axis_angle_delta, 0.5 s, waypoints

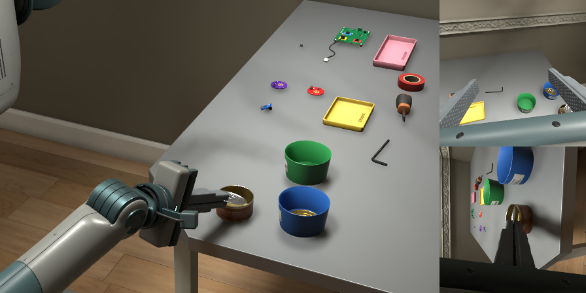R 536 120 55, 18 89 -43, -8 -42 -90, 1. L 471 434 368, 88 -13 -46, -7 -99 14, 128. Camera 1007 -799 798, -39 76 -52, 89 46 1

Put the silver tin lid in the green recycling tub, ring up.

right position: 0.0 0.0 4.7; rotation: -0.97 0.18 0.16 3.0; gripper: 0.0
left position: 0.0 0.0 0.0; rotation: 0.68 -0.73 -0.01 0.1
